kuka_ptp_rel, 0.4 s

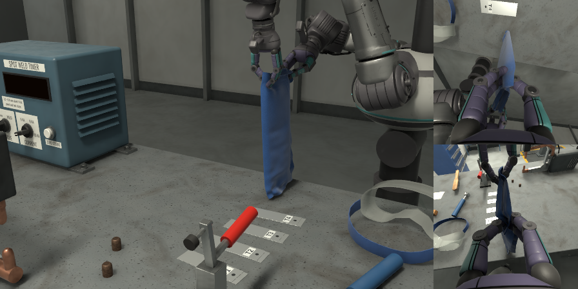R joints 107 -19 104 90 -109 -43 131, 182 282 1100, 8 89 -45, 100 -8 0, 0, tips 0 -4 98, 8 3 99, -8 3 98. L joints 163 -1 -66 98 19 -87 117, 183 375 1103, -3 -18 -98, 99 9 -4, 0, tips 0 4 97, 8 -3 98, -8 -3 98. Torso joints 289. Camera -191 1132 1272, 51 -79 -33, -84 -54 -2

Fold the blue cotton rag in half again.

R: PTP_REL {A1 -5.98, A2 0.24, A3 -3.93, A4 -3.45, A5 -6.66, A6 6.26, A7 1.57}
L: PTP_REL {A1 -10.37, A2 3.32, A3 1.40, A4 -7.86, A5 3.83, A6 -2.28, A7 1.71}
